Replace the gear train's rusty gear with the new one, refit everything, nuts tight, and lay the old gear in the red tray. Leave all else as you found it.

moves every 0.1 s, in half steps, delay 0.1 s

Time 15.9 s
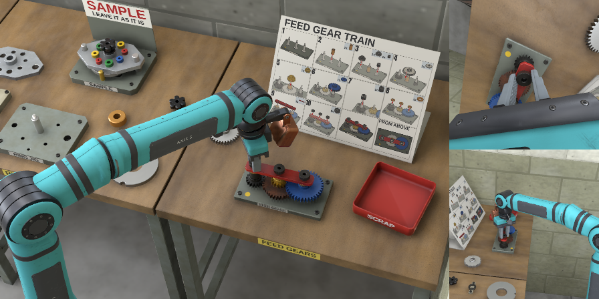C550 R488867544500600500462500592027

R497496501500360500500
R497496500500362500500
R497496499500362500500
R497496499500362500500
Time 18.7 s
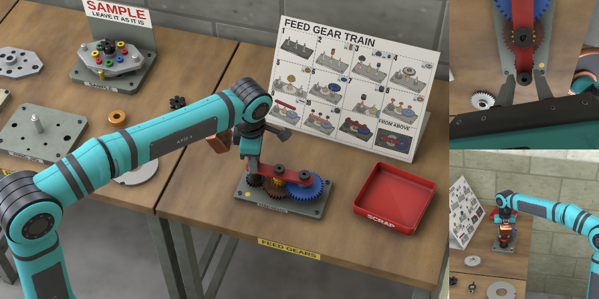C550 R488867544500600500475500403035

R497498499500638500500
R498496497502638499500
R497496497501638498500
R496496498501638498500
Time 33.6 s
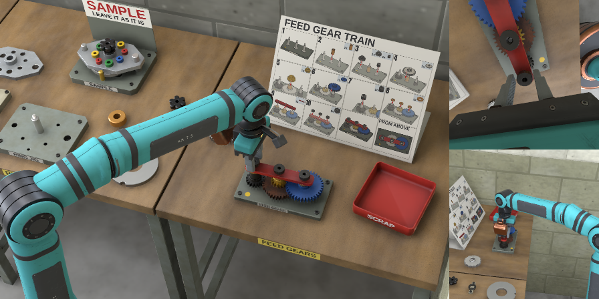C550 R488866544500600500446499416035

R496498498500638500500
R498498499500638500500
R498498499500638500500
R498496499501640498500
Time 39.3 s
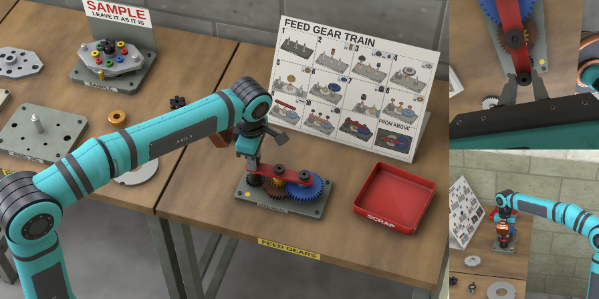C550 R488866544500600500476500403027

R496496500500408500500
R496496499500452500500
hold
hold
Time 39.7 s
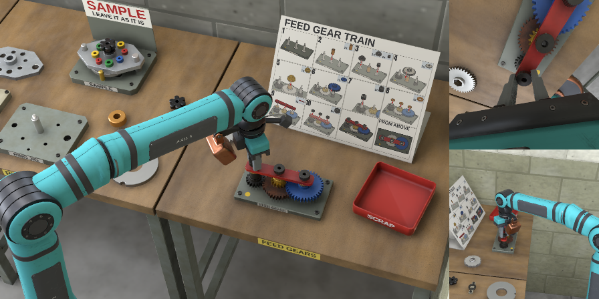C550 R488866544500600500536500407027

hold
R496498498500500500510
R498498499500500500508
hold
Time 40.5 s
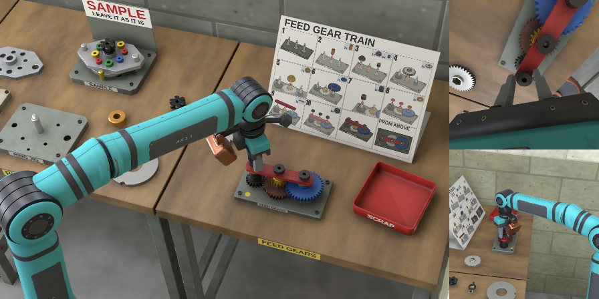C550 R488866544500600500535500406035

R496496499500624500500
R498496500500634500500
R498496500500636500500
R498498499500636500500
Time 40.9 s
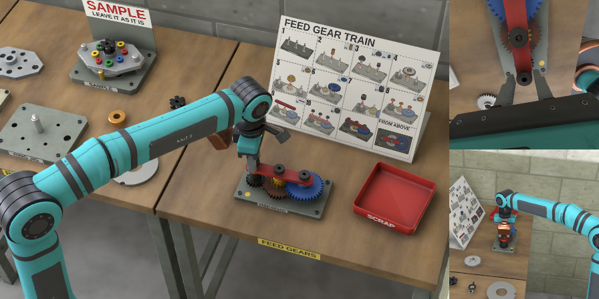C550 R488866544500600500465500406035

R497498499500638500500
R498498497502638499500
R498498499501638498500
R496496498501638498500
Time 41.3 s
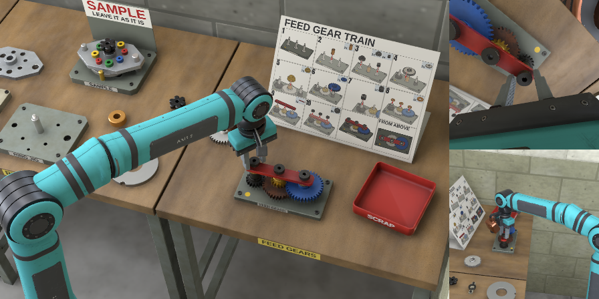C550 R488866544500600500407500463035

R498496499500638500500
R498496500500638500500
R498498498500636500500
R497498499500636500500
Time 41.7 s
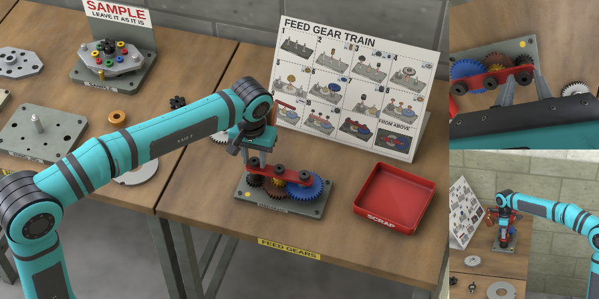C550 R488866544500600500410500544035

R497498499500638500500
R497496500499638499500
R498496499498638499500
R496496498500636500500
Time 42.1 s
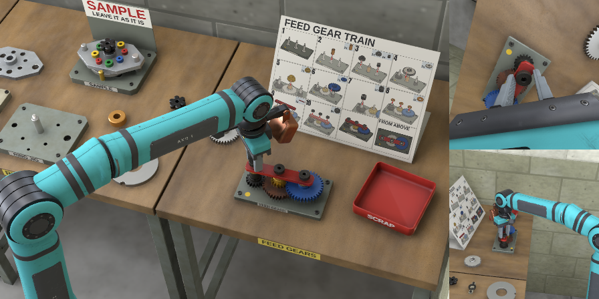C550 R488866544500600500471500596035

R496498499500638500500
R496498498500638500500
R498498499500638498500
R499498498499636498500
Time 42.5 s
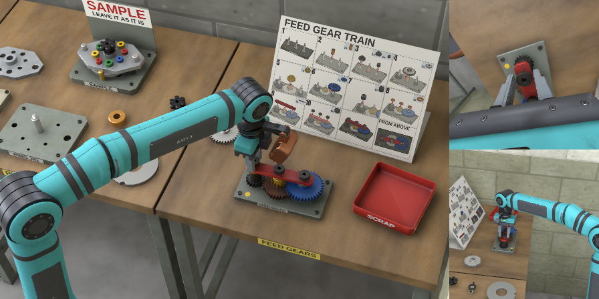C550 R488866544500600500552500586035

R497496500500636500500
R497498500500630500500
R498498499500592500500
R498498499
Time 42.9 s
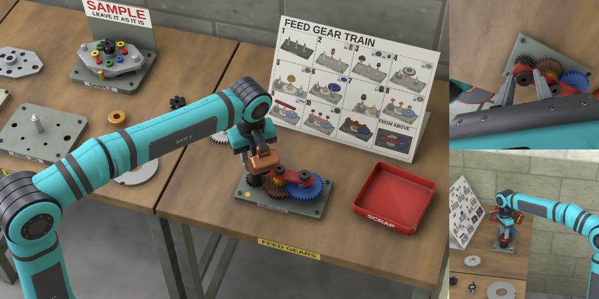C550 R488866544500600500597500523035

hold
R498496500500502500489
hold
hold
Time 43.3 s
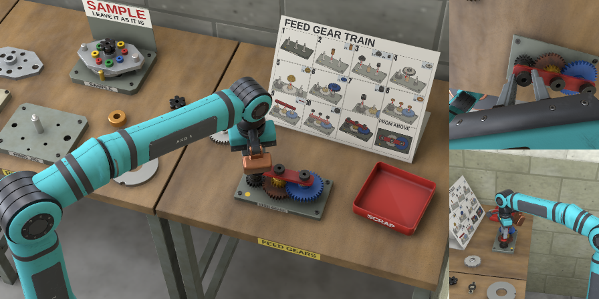C550 R488866544500600500599500511028

hold
R498496498500492500495
R498496498500454500500
R498496498500410500500
R498496500500378500500
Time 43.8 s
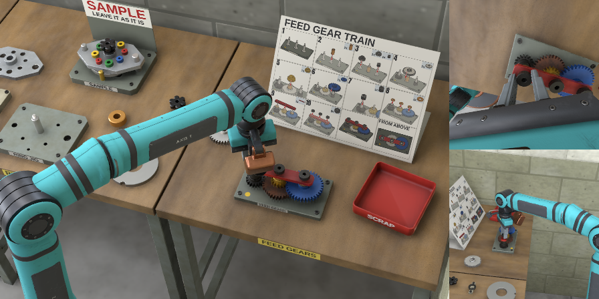C550 R488866544500600500597500525027

R498496499500366500500
R498496499500364500500
R499496499500362500500
R499496498500362500500
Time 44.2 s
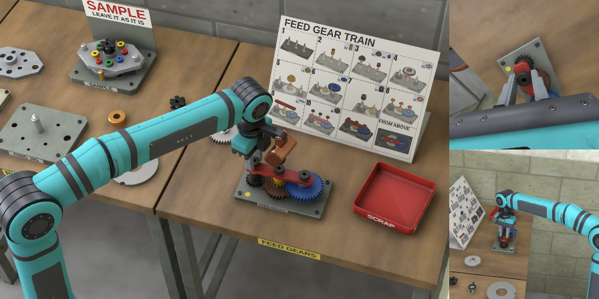C550 R488866544500600500550500587027

R499494498500362500500
R498494500500362500500
R498494500502362498500
R498494500502362498500
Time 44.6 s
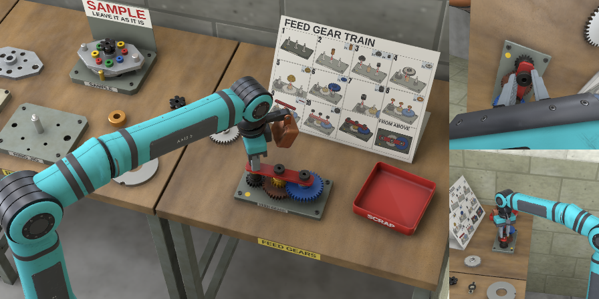C550 R488866544499600499469500595027

R500494500503362499500
R500494500500362500500
R497496500500362500500
R497496499500362500500
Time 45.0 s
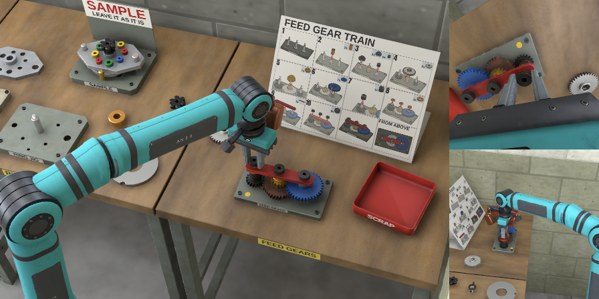C550 R488865544500600500409500541027

R498496501502362499500
R498496500500364500500
R498496500500364500500
R498496499500362500500
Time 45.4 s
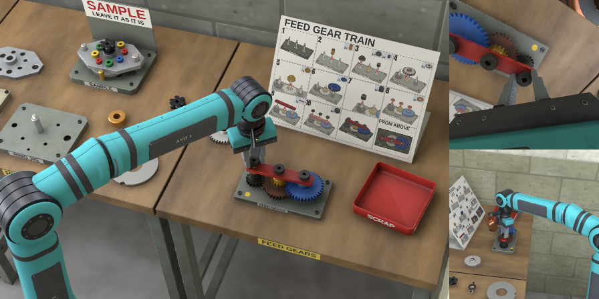C550 R488865544500600500408500461027

R497496501500362500500
R497496500500362500500
R497496500500364500500
R497496499500362500500
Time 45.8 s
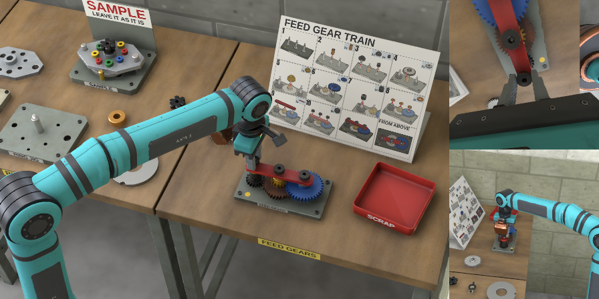C550 R488865545500600500467500405027

R498496499500370500500
R498496498498408500500
hold
hold
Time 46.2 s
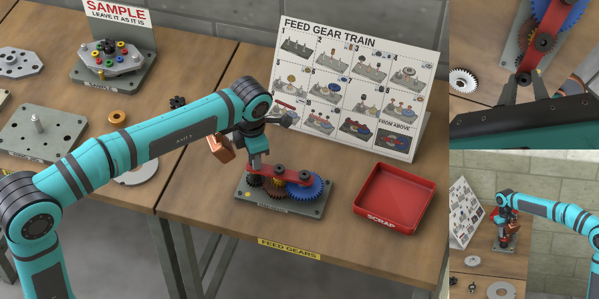C550 R488865544500600500535500406027

hold
hold
R496490499
R497482501500504500500
R502472512500522500500
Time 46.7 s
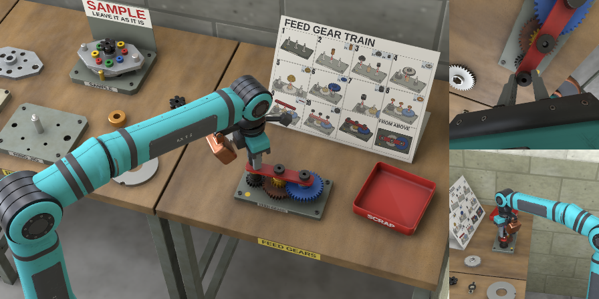C550 R488865544500600500537500407027

R509470527500548500500
R517476548500580500500
R523488568500604500500
R529504585502618500500
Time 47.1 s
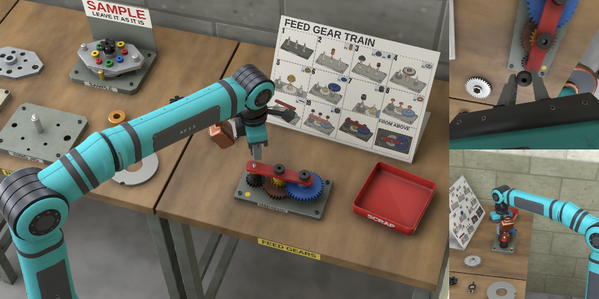C550 R490860550500600499505499400027

R533522593502624500500
R529546584502624498500
R521570565501626497500
R511590538502626499500
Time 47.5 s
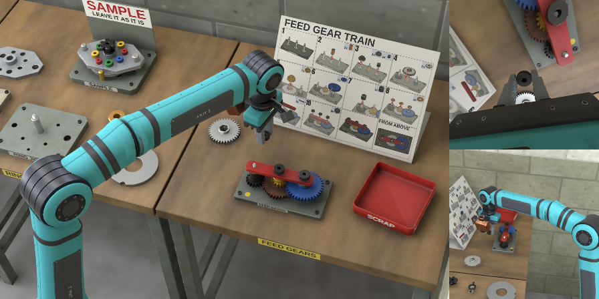C550 R496866565500600499436499423027

R506596517501626499500
R499586504501624498500
R496570498501622498500
R497548497500606498500
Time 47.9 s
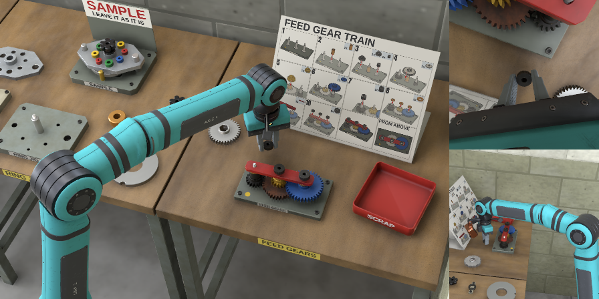C550 R497882569500600500401500488027

R498530498500584500500
R498514498500552500500
hold
R497498499
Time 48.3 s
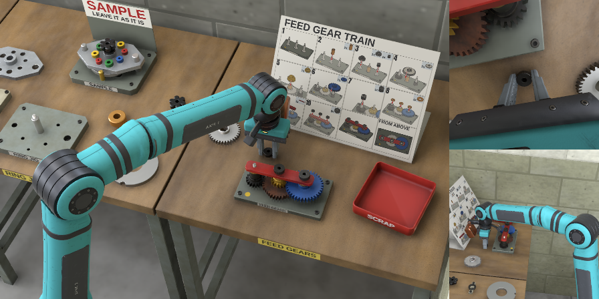C550 R497887569500600500406500534027

hold
hold
R497498499502500499517
hold
hold
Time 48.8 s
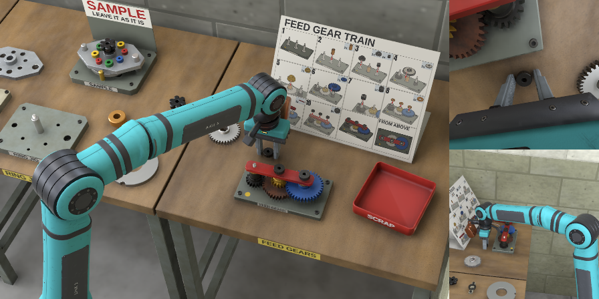C550 R497887569500600500406500535044

hold
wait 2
R497490499500524500500
R497480499500552500500
R497462499500588500500
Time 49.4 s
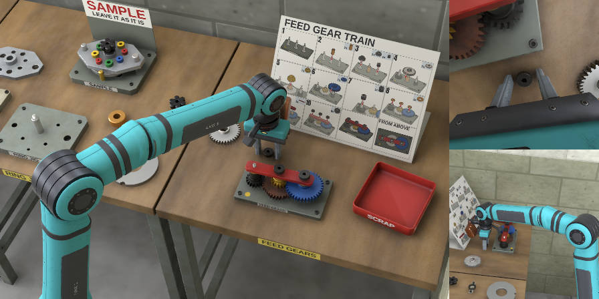C550 R497887569500600500408500538044

R497446499500610500500
R499428498500624500500
R500414497499630499500
R501406488498632499500
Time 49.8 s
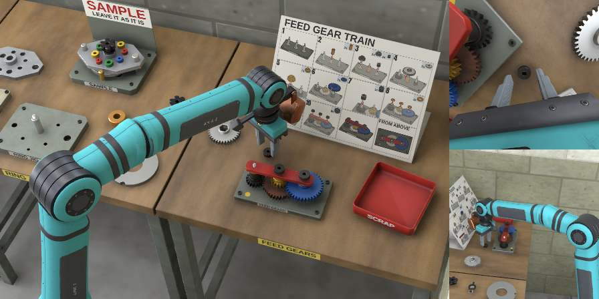C550 R497879569500600501445499583044

R502404475500632500500
R507418452500632500500
R511434432500632500500
R517460417498632500500
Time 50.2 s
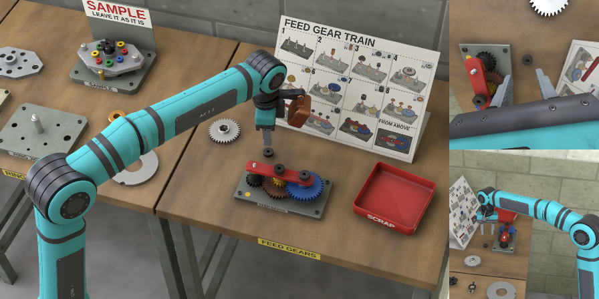C550 R498864565500600501521499598044

R518478407498632501500
R517490407500632500500
R514496412500632500500
R512506427500632500500
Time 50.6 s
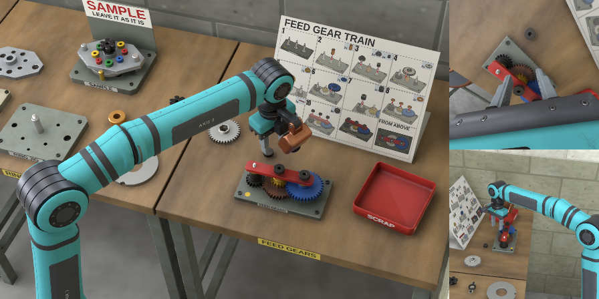C550 R501859550500600500585500553044

R508518443499630502500
R506530464498630500500
R501538482498628500500
R499536494498612500500
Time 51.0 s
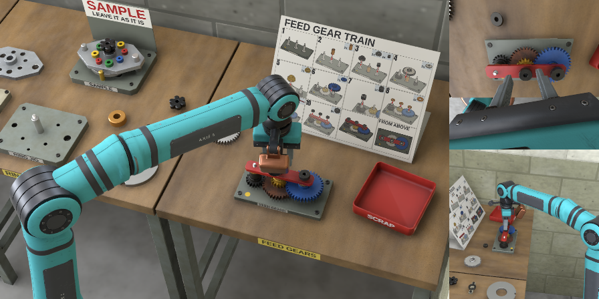C550 R503862539500600501597500476044

R497526499500588500500
R497514499500554500500
R497502497500526500500
R499498499
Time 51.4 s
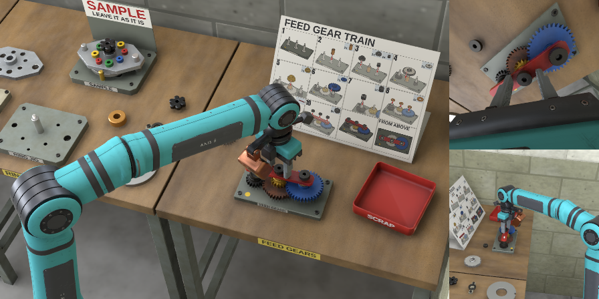C550 R504867539500600500569500427044

hold
hold
R497496500500500500475
hold
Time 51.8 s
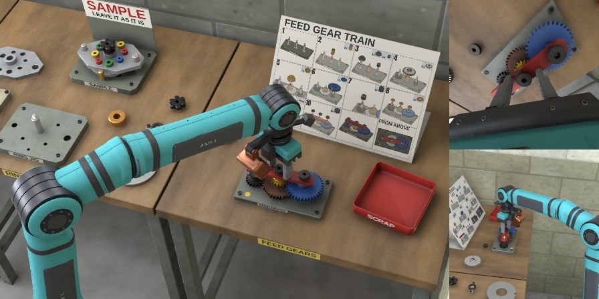C550 R504867539500600500566500425044

hold
hold
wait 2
R497496497500454500490
R497496497500406500500
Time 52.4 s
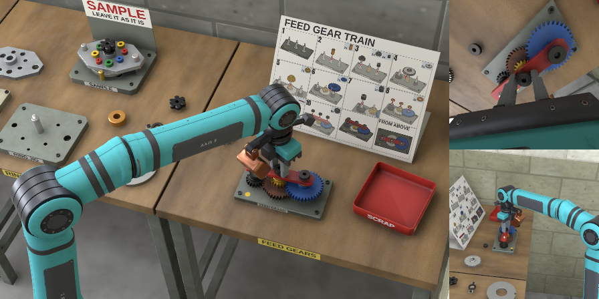C550 R504867539500600500566500425027

R497496497500372500500
R497496500500364500500
R497496499500362500500
R498496498500362500500
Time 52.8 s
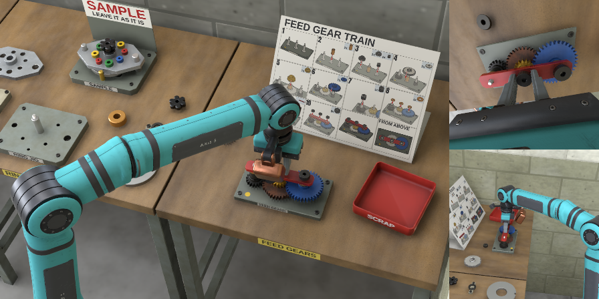C550 R504867539500600500598500479027

R498496498500362500500
R498496498500362500500
R498496499500362500500
R498496499500360500500
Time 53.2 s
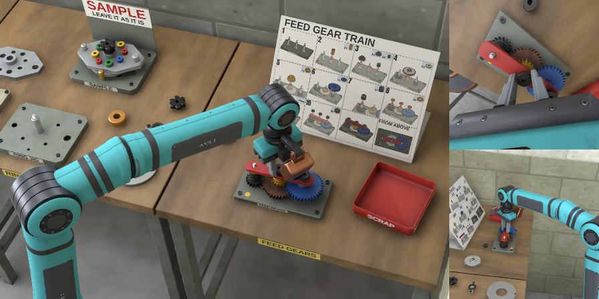C550 R503867539500600500581500558027

R499496499500360500500
R499496498500362500500
R500496500500362500500
R500496500500362500500
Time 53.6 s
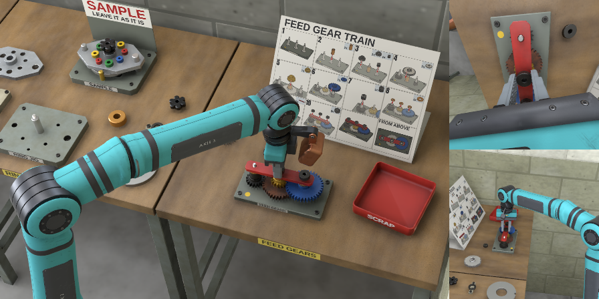C550 R503867539500600500511500599027

R500496500500362500500
R500496500500362500500
R500496500500362500500
R500496500500360500500
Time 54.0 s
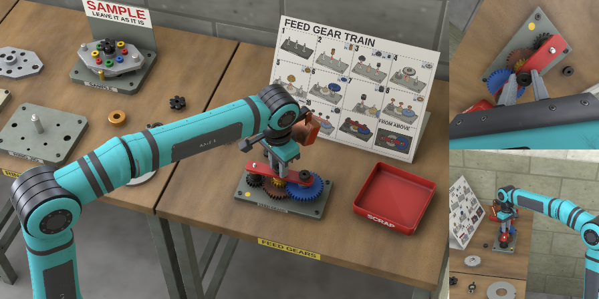C550 R503867538500600500433500575027

R498496501500360500500
R498496501500362500500
R498496500500362500500
R498496502500362500500
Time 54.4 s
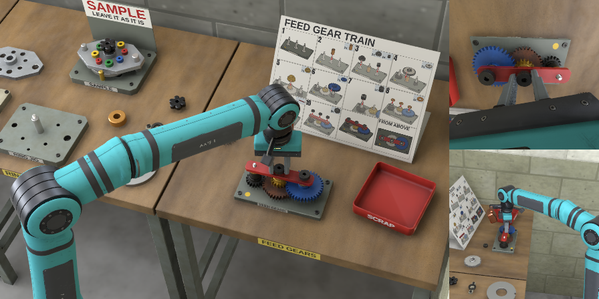C550 R504867538500600500400500500027

R498496502500362500500
R497496501500362500500
R497496500500360500500
R497496500500360500500
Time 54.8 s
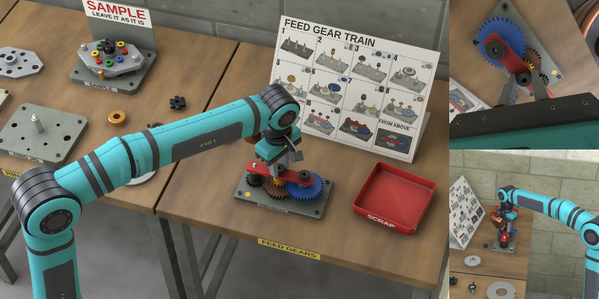C550 R504867538500600500433500426027

R497496499500362500500
R496496501500370500500
R496496500500408500500
R496496500500452500500
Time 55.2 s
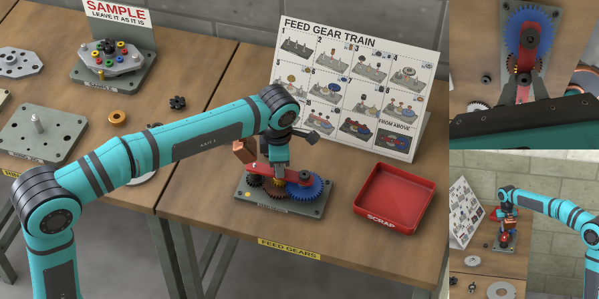C550 R504867539500600500509500400027

hold
hold
hold
R496496499500500500510
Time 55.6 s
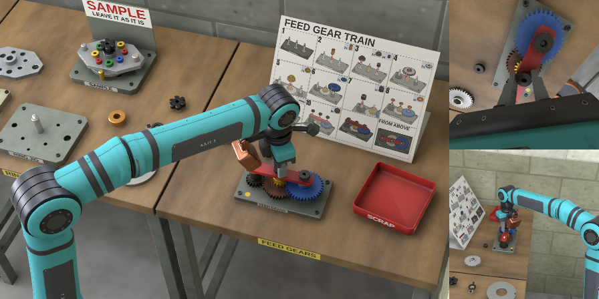C550 R504867539500600500530500405027

R496496499500500500508
hold
R498498499
R498498499500510500500
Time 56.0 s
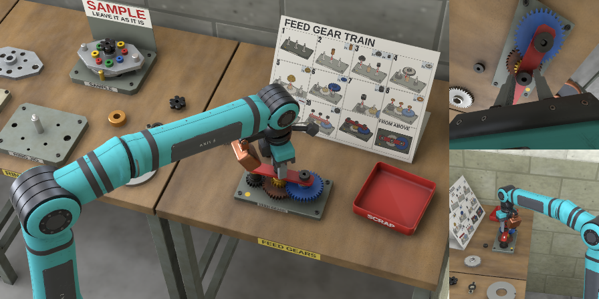C550 R503867539500600500530500405035

R498498499500548500500
R498498499500592500500
R498498500500622500500
R498498498500634500500
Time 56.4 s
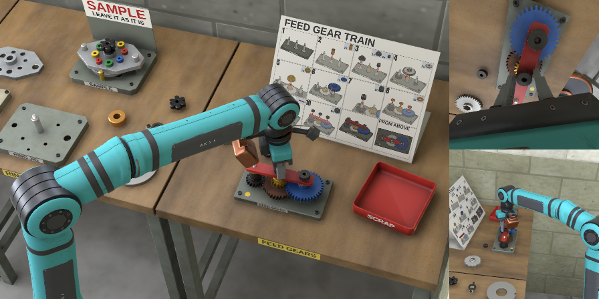C550 R504867539500600500507500400035

R498496498500638500500
R497496499500640500500
R497496499502640499500
R496498498501638499500
